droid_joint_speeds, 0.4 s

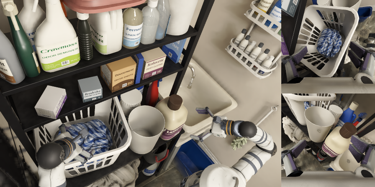R joints 157 86 104 133 113 80 10, 315 -237 1132, 73 41 -55, 62 -73 28, 120. L joints 162 48 82 65 -54 -98 128, 439 266 1219, 43 -44 -79, -90 -23 -36, 116. Torso joints 402. Camera 50 352 1989, 48 -41 -78, -53 -84 12

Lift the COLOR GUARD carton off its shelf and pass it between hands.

[0.00, 0.00, 0.00, 0.00, 0.00, 0.00, 0.00, 0.00, 0.04, -0.35, -0.14, -1.03, 0.02, 0.04, 0.45, 0.08, 0.000]
